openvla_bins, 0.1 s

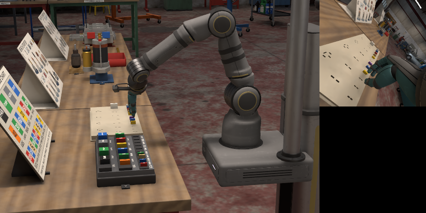R -96 20 1925, 0 94 35, -12 -35 93, 15, tips 13 26 105, 20 53 106, 6 53 105. Base. Camera 628, -1 -96 -29

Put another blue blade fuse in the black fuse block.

127 131 139 129 127 127 46 128 128 128 128 128 128 128 128 128 128 128 128
